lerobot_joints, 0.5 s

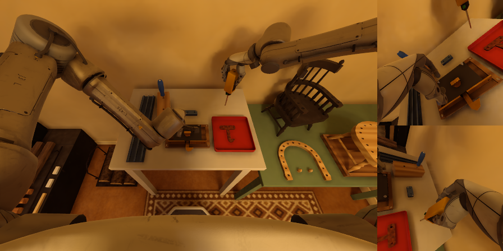R joints 97 65 -111 110 73 -25 32, 681 -192 247, 3 -4 -100, 71 71 -1, 36, tips 14 23 134, 25 75 136, 7 75 135, -11 75 131. L joints 88 36 -122 128 21 -74 134, 514 35 107, 3 0 -100, -100 8 -3, 18, tips 16 -28 122, 17 -76 124, 7 -48 74, -11 -44 67. Torso joints 844. Base. Head 0 55. Camera 129 -1 681, 57 0 -82, 0 -100 0
{"right_j1.pos": 96.8, "right_j2.pos": 64.6, "right_j3.pos": -111.4, "right_j4.pos": 110.3, "right_j5.pos": 73.0, "right_j6.pos": -24.9, "right_j7.pos": 31.8, "right_grip.pos": 34, "right_thumb_x.pos": 14.1, "right_thumb_y.pos": 23.2, "right_thumb_z.pos": 133.8, "right_index_x.pos": 24.7, "right_index_y.pos": 74.9, "right_index_z.pos": 135.6, "right_middle_x.pos": 6.9, "right_middle_y.pos": 75.3, "right_middle_z.pos": 135.4, "right_ring_x.pos": -11.0, "right_ring_y.pos": 75.3, "right_ring_z.pos": 131.2, "left_j1.pos": 88.1, "left_j2.pos": 35.5, "left_j3.pos": -122.4, "left_j4.pos": 128.2, "left_j5.pos": 21.2, "left_j6.pos": -73.9, "left_j7.pos": 133.6, "left_grip.pos": 17, "left_thumb_x.pos": 15.9, "left_thumb_y.pos": -27.7, "left_thumb_z.pos": 122.2, "left_index_x.pos": 17.5, "left_index_y.pos": -75.5, "left_index_z.pos": 123.8, "left_middle_x.pos": 6.6, "left_middle_y.pos": -47.7, "left_middle_z.pos": 73.7, "left_ring_x.pos": -10.7, "left_ring_y.pos": -43.8, "left_ring_z.pos": 67.0, "t1.pos": 844.3, "forward.pos": 0.0, "left.pos": 0.0, "turn_left.pos": 0.0, "pan.pos": 0.0, "tilt.pos": 54.9}

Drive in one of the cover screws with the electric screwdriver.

{"right_j1.pos": 92.8, "right_j2.pos": 58.8, "right_j3.pos": -103.0, "right_j4.pos": 125.4, "right_j5.pos": 44.7, "right_j6.pos": -51.3, "right_j7.pos": 80.4, "right_grip.pos": 20, "right_thumb_x.pos": 24.1, "right_thumb_y.pos": 63.2, "right_thumb_z.pos": 118.8, "right_index_x.pos": 22.5, "right_index_y.pos": 51.9, "right_index_z.pos": 128.5, "right_middle_x.pos": 6.6, "right_middle_y.pos": 62.4, "right_middle_z.pos": 130.5, "right_ring_x.pos": -11.0, "right_ring_y.pos": 70.1, "right_ring_z.pos": 130.0, "left_j1.pos": 89.8, "left_j2.pos": 53.4, "left_j3.pos": -127.7, "left_j4.pos": 130.0, "left_j5.pos": 7.2, "left_j6.pos": -49.6, "left_j7.pos": 114.1, "left_grip.pos": 27, "left_thumb_x.pos": 15.0, "left_thumb_y.pos": -20.9, "left_thumb_z.pos": 122.3, "left_index_x.pos": 16.6, "left_index_y.pos": -81.4, "left_index_z.pos": 123.8, "left_middle_x.pos": 6.6, "left_middle_y.pos": -46.6, "left_middle_z.pos": 79.8, "left_ring_x.pos": -11.3, "left_ring_y.pos": -43.4, "left_ring_z.pos": 70.3, "t1.pos": 844.4, "forward.pos": 0.0, "left.pos": -0.1, "turn_left.pos": 0.0, "pan.pos": 0.0, "tilt.pos": 54.9}
